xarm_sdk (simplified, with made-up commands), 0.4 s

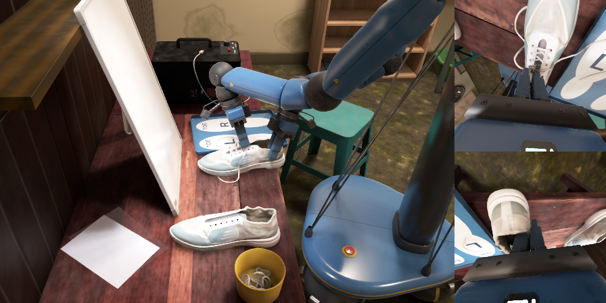R 383 72 58, 24 38 -89, -58 79 19, 9. L 470 87 97, -37 13 -92, 38 -88 -28, 9. Base. Camera 239 1090 825, 22 -77 -60, -96 -28 1
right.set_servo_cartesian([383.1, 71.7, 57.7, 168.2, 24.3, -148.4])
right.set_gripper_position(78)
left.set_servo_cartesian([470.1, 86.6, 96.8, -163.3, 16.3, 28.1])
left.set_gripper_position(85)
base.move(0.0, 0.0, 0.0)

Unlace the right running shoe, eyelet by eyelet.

right.set_servo_cartesian([382.4, 71.5, 53.8, 168.5, 24.2, -148.4])
right.set_gripper_position(0)
left.set_servo_cartesian([462.2, 72.5, 110.1, -168.8, 11.6, 26.8])
left.set_gripper_position(88)
base.move(0.0, -0.1, 0.0)
